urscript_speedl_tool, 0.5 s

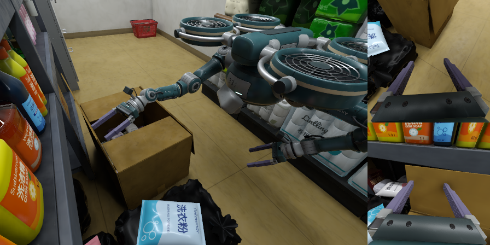R -272 448 470, -63 20 -75, -76 6 65, 80. L 330 626 518, -71 65 27, 35 -1 94, 80. Camera 945, 3 64 76, 100 -4 0

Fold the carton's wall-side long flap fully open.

speedl(in_tool([0.002, -0.005, 0.012, 0.00, 0.00, 0.00]), a=5) # right
rq_move(0) # right
speedl(in_tool([0.000, 0.000, 0.000, 0.00, 0.00, 0.00]), a=5) # left
rq_move(0) # left
